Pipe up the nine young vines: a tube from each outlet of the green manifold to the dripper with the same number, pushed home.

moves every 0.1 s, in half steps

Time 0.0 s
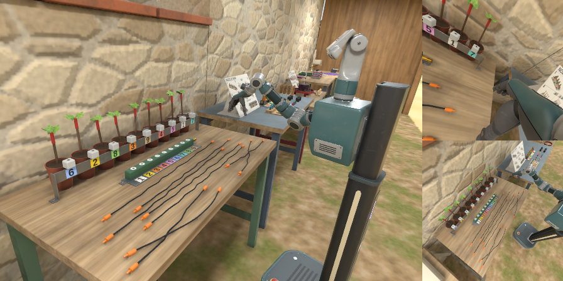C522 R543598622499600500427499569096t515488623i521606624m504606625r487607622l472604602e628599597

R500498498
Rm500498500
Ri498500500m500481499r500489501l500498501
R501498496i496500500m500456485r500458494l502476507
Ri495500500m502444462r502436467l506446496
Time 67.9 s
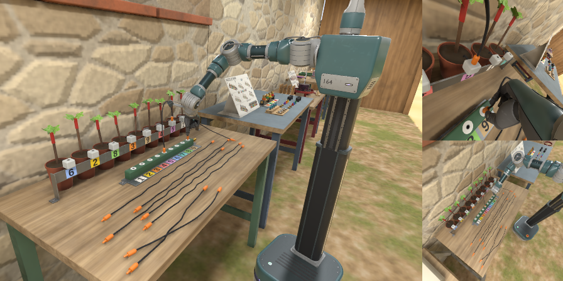C522 R474618575494600500507501600005t515533624i515563625m506544574r490540566l479539559e527514584

Rt500504500i501496500
Rt500504500i501496500
Rt500504500i500496500
Rt500504500i500496500
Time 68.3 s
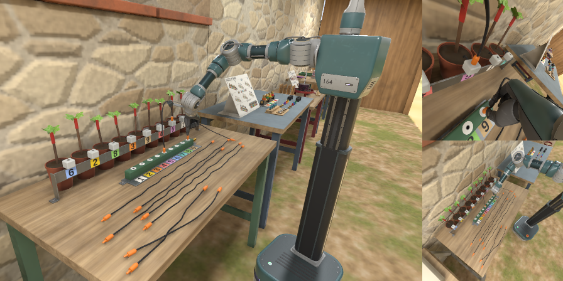C522 R474618576494600500507501600000t515537624i516558625m506544574r490540566l479539559e527514584

R504502499t500504500i500496500
R504508499t500505500i501495500
R504512499t500505500i501495500
Rt500503500i501497500
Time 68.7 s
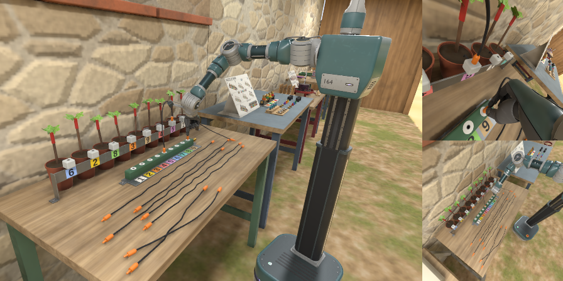C522 R474619575494600500507501600000t515540625i516556626m506544574r490540566l479539559e526515584

R504510501t500507498i501493498m500500499
R502510502t500510497i501490497m500500497r500501498l500500498
Rr500500497
Rm500500497l500500497
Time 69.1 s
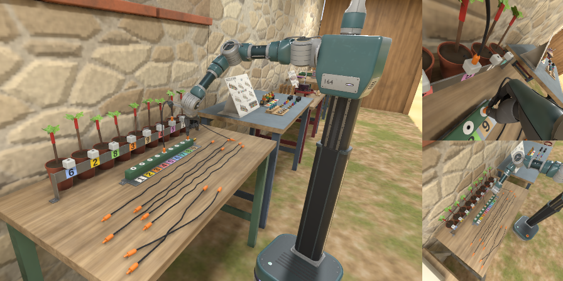C522 R474619575494600500507501600000t515539625i516556626m506544572r490540564l479539558e526515583

Rm500500497r500500497
Rm500500497l500501498
R505512497m500500497l500501498
R505516497r499501498
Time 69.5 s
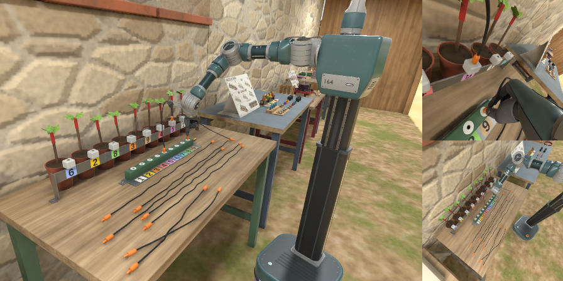C522 R474619575494600500507501600000t515539625i516555626m506544568r490540561l479540555e526515583

R507518494
R507522496
R505522497
R504518497500500500500
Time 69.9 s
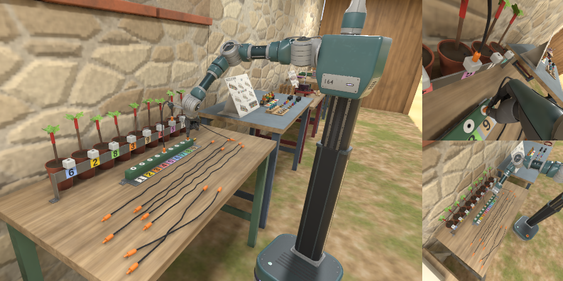C522 R474620575494600500507500600000t515539625i516556626m506544568r490541560l478540554e526515582

R504520497
R504516497
R504504499
R504490499
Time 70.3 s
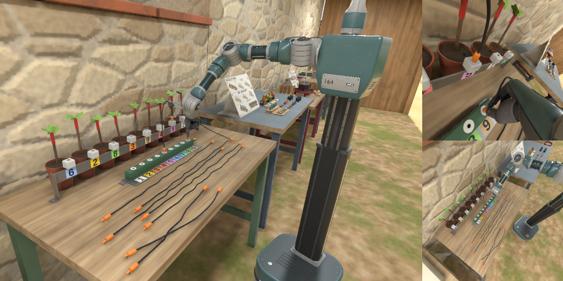C522 R474620575493600500507500600000t515539625i516555626m506544568r490541560l478540554e526515583

R504490499
Rt501511496i502489496m500500499
Rt501513496i502488496r500501499l501500499
Rt501514495i502487495m500501498r500501498l500501498
Rt501515495i503486495m500501498
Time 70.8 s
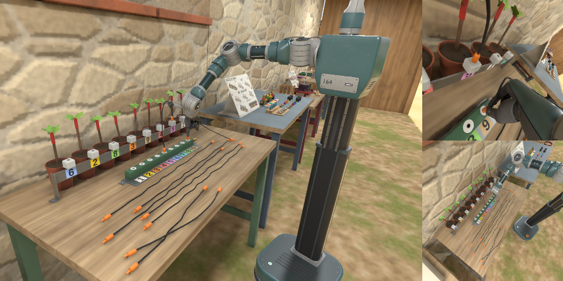C522 R474619575494600500507500600000t515540625i516556626m506544566r490542559l478541553e526515584

Ri503485495m500500497r500501498l500501498
R504494499t501515495m500500497r500501498
hold
Rm500501499l500500499
Rr500501499
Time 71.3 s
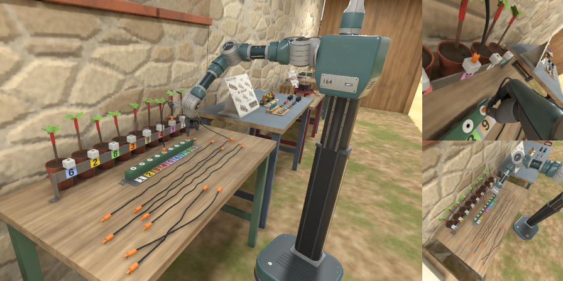C522 R474619575494600500507500600000t516539625i517555627m506545563r490543556l478542551e527515584

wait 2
Rt500514495i501487495
Rt499504497i499496497m500499505r500500503l501498502
Rt499494499i498506499m500499508r500496506l501499505
R504496499t499490499i498509499m500498509r500496507l501498505
Rt500488500i499509500m500499506r500498507l500499504
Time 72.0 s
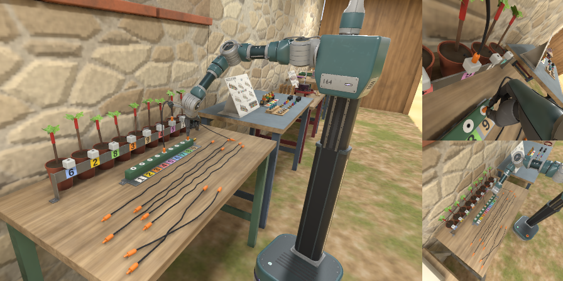C522 R474619575494600500507500600001t515536624i516559625m506544570r490540561l478540555e527515584

Rt500493500i499508500l500500502
Ri499505499m500500502r500501503l500500502
Ri500501500
R504494499i500499500l500500502
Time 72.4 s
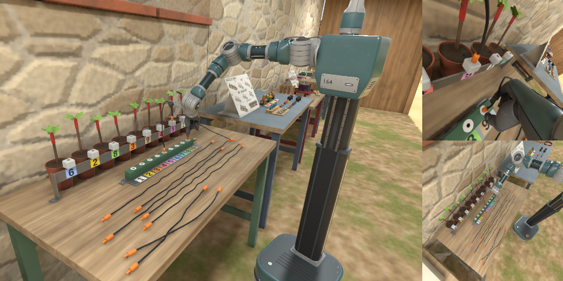C522 R474619575494600500507500600011t515529624i515567625m506543574r490540566l478539558e526515584

R504486499
R510472500501500496500i500498500l501500501
R520460500500502490500
R540452496498502480500
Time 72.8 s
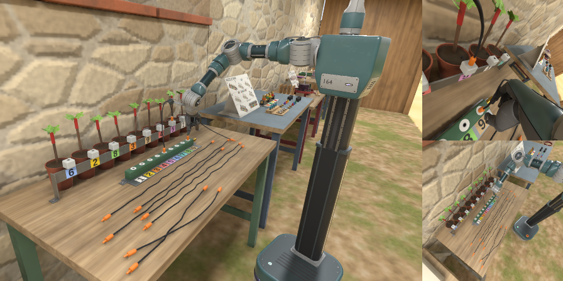C522 R476614575497600500508500600010t515528624i515565625m506543574r490540566l479539559e528513587

R566450492499504465500
R592456489498504453500
R611466485498506441500
R625478484496508433500
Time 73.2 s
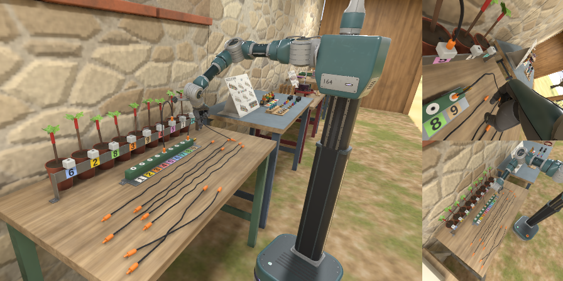C522 R491606573522598499510499600010t515528624i515565625m506543574r490540566l479539559e532511591

R631492483494508430500
R625502484492508432500
R616510486493508438500
R594512491494506452500
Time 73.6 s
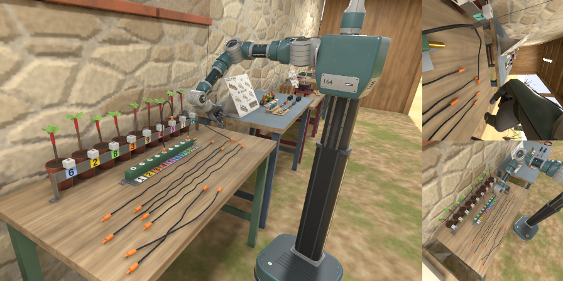C522 R521604569568573492515497599010t515528624i515565625m506543574r490540566l479539559e530513589

R566510492495504466500
R540506496496502480500
R520502498498502490500
hold
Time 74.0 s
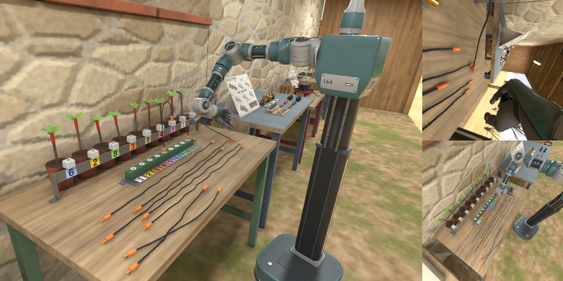C522 R530605568579561489516497599010t515528624i515565625m506543574r490540566l479539559e529514587

hold
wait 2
R502500502
R500502502
hold
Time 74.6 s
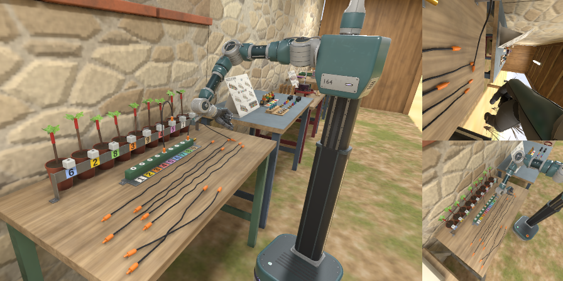C522 R530605568579560489516497599010t515528624i515565625m506543574r490540566l479539559e529514587

hold
hold
B496499500
B486497500
B472493499
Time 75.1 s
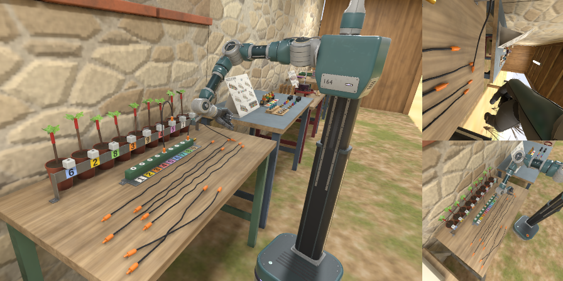C522 R531606569579560489516497599010t515528624i515565625m506543574r490540566l479539559e530515589

B459489499
B449487499
B445486499
B446486499
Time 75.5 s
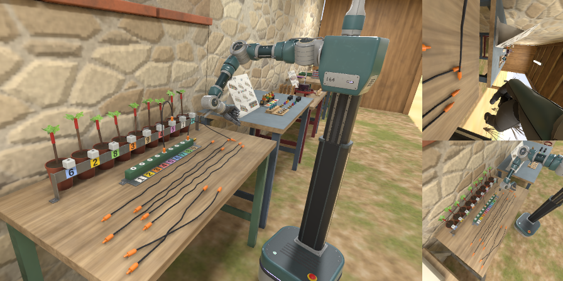C522 R543606591579560488517497599010t515528624i515565625m506543574r490540566l479539559e540514607

B453488499
B463491500
B477494500
hold
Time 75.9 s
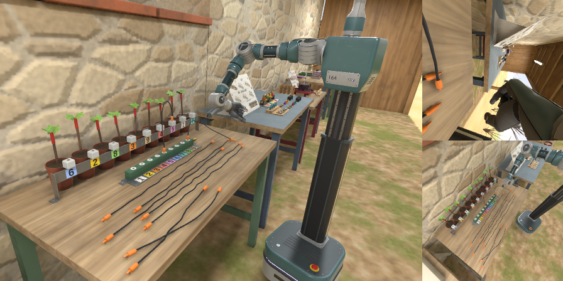C522 R551605604579561488517498599010t515528624i515565625m506543574r490540566l479539559e549515621

hold
hold
R502500498
hold
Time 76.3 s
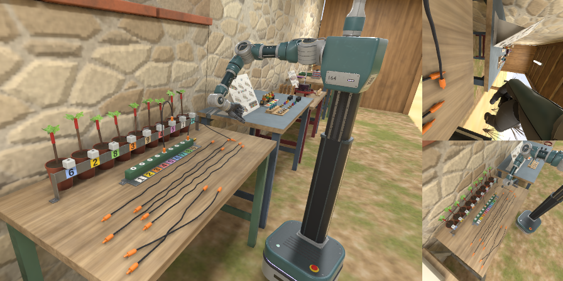C522 R550606601579560488517497599010t515528624i515565625m506543574r490540566l479539559e548515621

hold
hold
hold
hold
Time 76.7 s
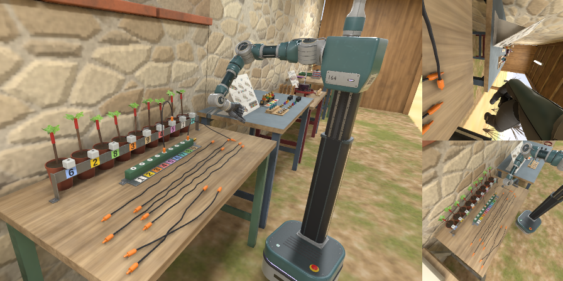C522 R550606602579560488517497599010t515528624i515565625m506543574r490540566l479539559e548515621

hold
hold
hold
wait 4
R496512503500502500500
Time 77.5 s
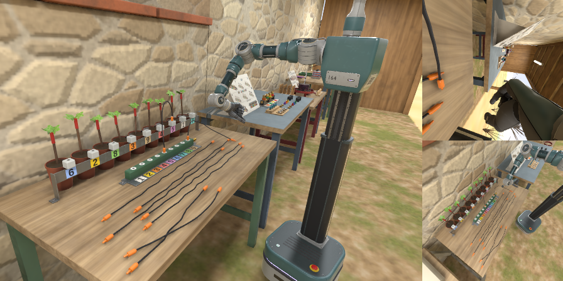C522 R550606602579560488517497599010t515528624i515565625m506543574r490540566l479539559e548515621

R487528505500504500500
R473550508500508500500
R461566510500512500500
R457578511500512502500
